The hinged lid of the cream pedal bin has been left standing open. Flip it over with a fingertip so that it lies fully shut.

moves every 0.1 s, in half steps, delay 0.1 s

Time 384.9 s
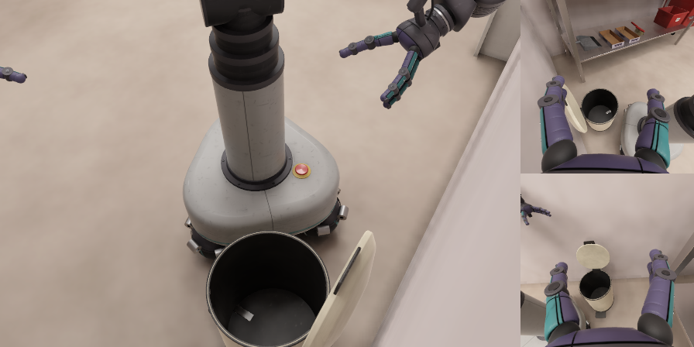C555 R420592336583527451449503414083t500450596i508549597m492549597e384593412 L530605356418543461458502591083t500550596i508451597m492451597e586555414

hold
L495506494504494498500
L488518484508484498500
L484530475512476497500
L479536470514470496500
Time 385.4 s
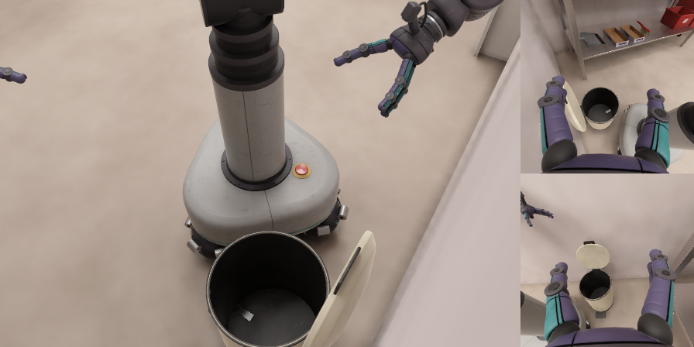C555 R420592336583527451449503414083t500450596i508549597m492549597e384593412 L529607354422545457451499587083t500550596i508451597m492451597e586556412

L478538466515466495500
L478540466515466495500
L476540467515466495500
L478538466515466495500
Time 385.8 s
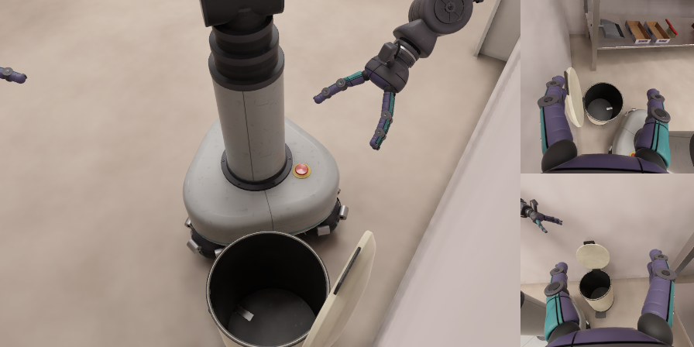C555 R420592336583527451449503414083t500450596i508549597m492549597e384593412 L524616346436553445431492572083t500550596i508451597m492451597e585564405

L477538465515466495500
L477538465514466496500
L477538465514466496500
L475538465515466495500
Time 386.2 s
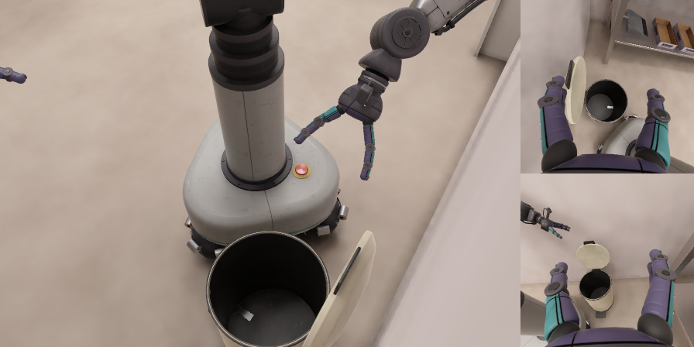C555 R420592336583527451449503414083t500450596i508549597m492549597e384593412 L520624339451561437416487553083t500550596i508451597m492451597e582575396

L475538465515466495500
L477540465515466495500
L478538466515468495500
L478536466513470494500
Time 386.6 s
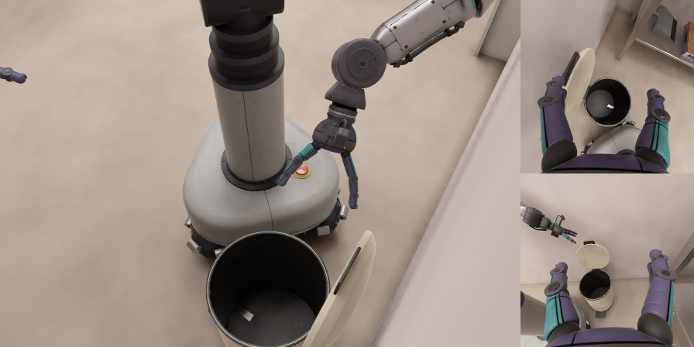C555 R420592336583527451449503414083t500450596i508549597m492549597e384593412 L514634330472571435404485525083t500550596i508451597m492451597e572581385

L480530472511474495500
L484524479510478498500
L491514486506486499500
hold
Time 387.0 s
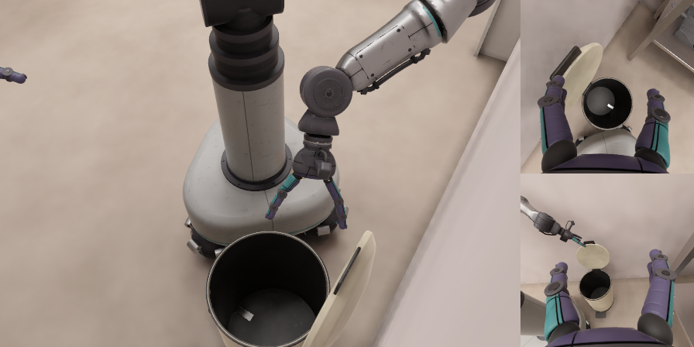C555 R420592336583527451449503414083t500450596i508549597m492549597e384593412 L510640324486576437401487506083t500550596i508451597m492451597e561585378

hold
L501500497
L512504479500496500500
L523510460499492498500
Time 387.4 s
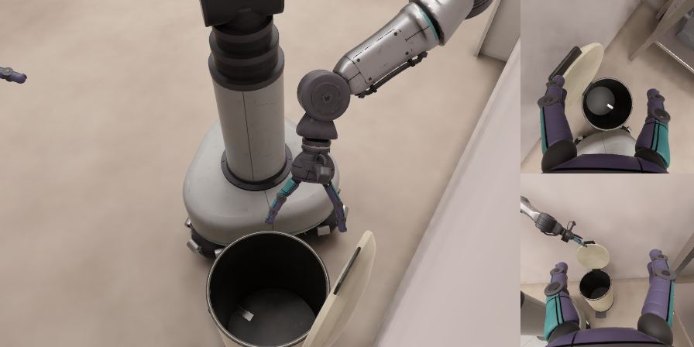C555 R420592336583527451449503414083t500450596i508549597m492549597e384593412 L510640323487577437401487505083t500550596i508451597m492451597e559585378

L528512452499490498500
L528512452498492501500
L526518452498492501500
L522524457500494500500
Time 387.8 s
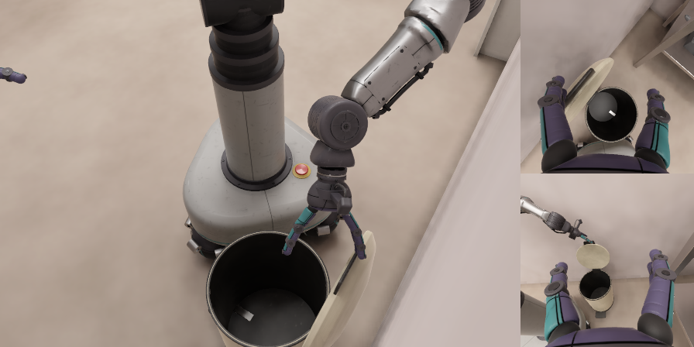C555 R420592336583527451449503414083t500450596i508549597m492549597e384593412 L517643313491576436401487498083t500550596i508451597m492451597e556586376

L511528471
L496528486502500499500
L482520504502504499500
L473508517502506499500
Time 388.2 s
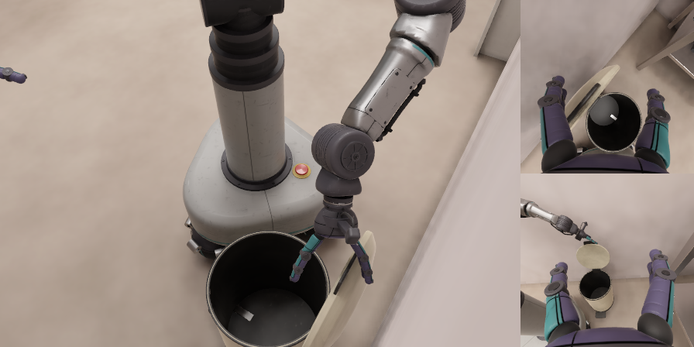C555 R420592336583527451449503414083t500450596i508549597m492549597e384593412 L517649308492577437401487497083t500550596i508451597m492451597e550590375

L462502527502510499500e501506502
L454500533503512501500
L446502541504514500500
L440504546504516498500
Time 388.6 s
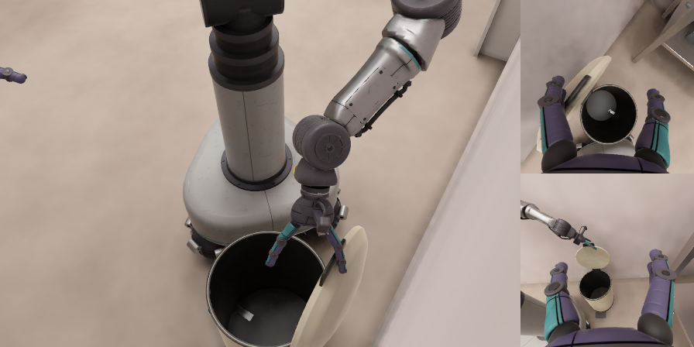C555 R420592336583527451449503414083t500450596i508549597m492549597e384593411 L508650314487578439401487504083t500550596i508451597m492450596e550592375

L436510548504518498500
L434516548504520500500
L438520547504520500500m500501501
L442524545504518498500
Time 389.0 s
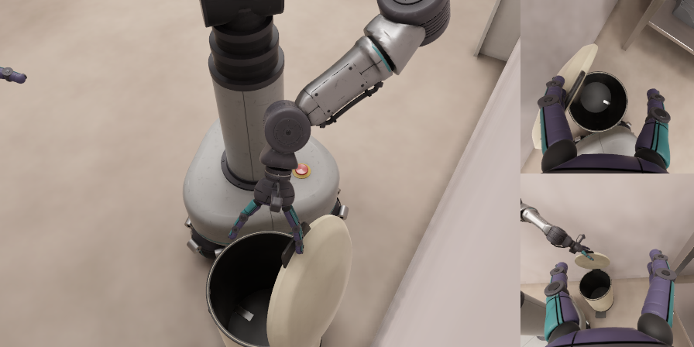C555 R420592336583527451449503414083t500450596i508549597m492549597e384593411 L496652323481580443402488516083t500550596i508451597m492450596e546592374

L452522538504516498500m500501500
L464518528504512498500
L481512516502506499500
hold
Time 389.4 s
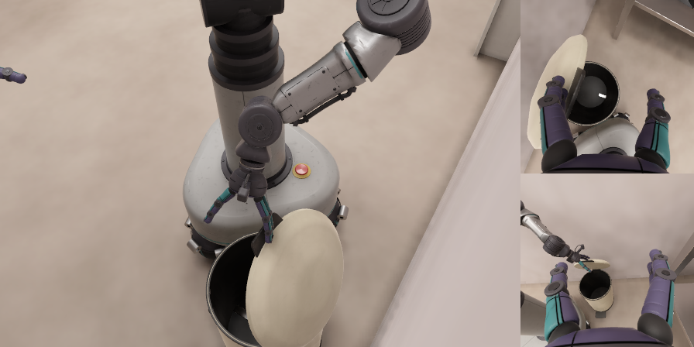C555 R420592336583527451449503414083t500450596i508549597m492549597e384593411 L485657331475582448404489527083t500550596i508451597m492451597e540595374

hold
hold
hold
L506476513498500501500
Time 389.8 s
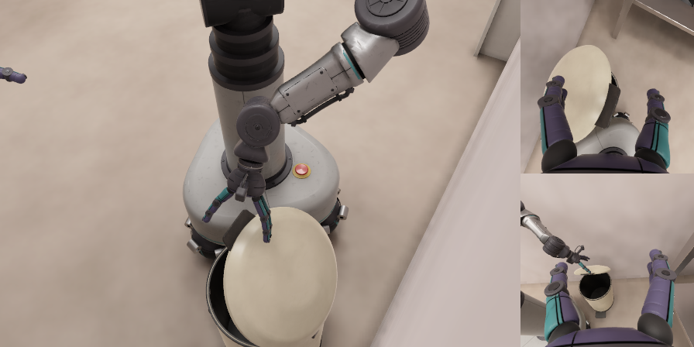C555 R420592336583527451449503414083t500450596i508549597m492549597e384593411 L484658332475582448405489528083t500550596i508451597m492451597e540596374

L514452529497500504500
L520436539497500504500e553470504
L522430543496502502500
L519440535496502502500
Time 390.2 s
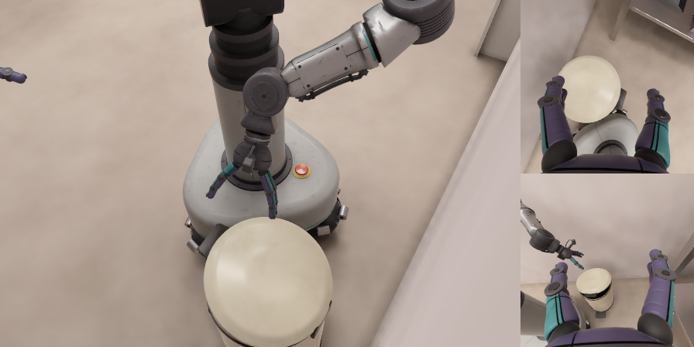C555 R420592336583527451449502414083t500450596i508549597m492549597e384593412 L488647338473580447405487528083t500550596i508451597m492451597e547591374

L512456525496500502500
L507476514
hold
hold
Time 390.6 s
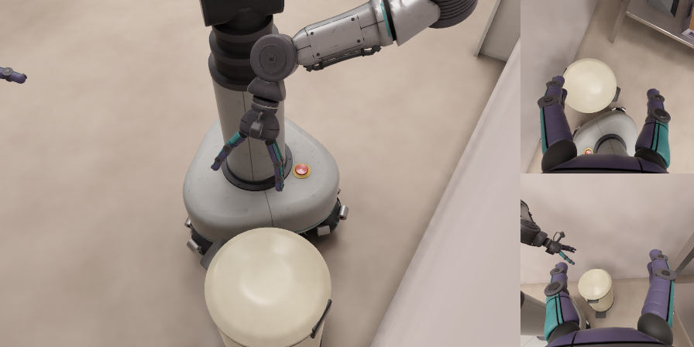C555 R420592336583527451449503414083t500450596i508549597m492549597e384593412 L490639343473579445405487529083t500550596i508451597m492451597e553586375

hold
hold
hold
hold
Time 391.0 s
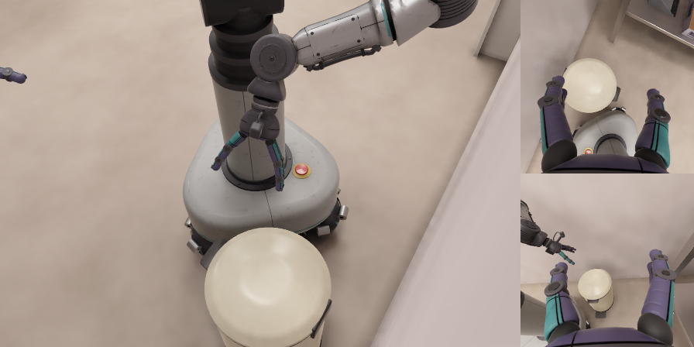C555 R420592336583527451449503414083t500450596i508549597m492549597e384593412 L490639343473579445405487529083t500550596i508451597m492451597e553586375

hold
hold
hold
hold
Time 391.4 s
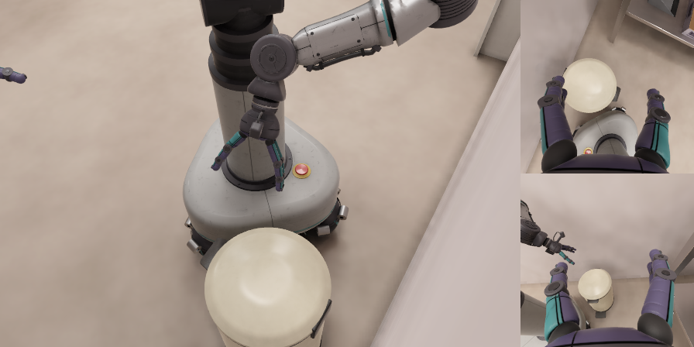C555 R420592336583527451449503414083t500450596i508549597m492549597e384593412 L490639343473579445405487529083t500550596i508451597m492451597e553586375

done
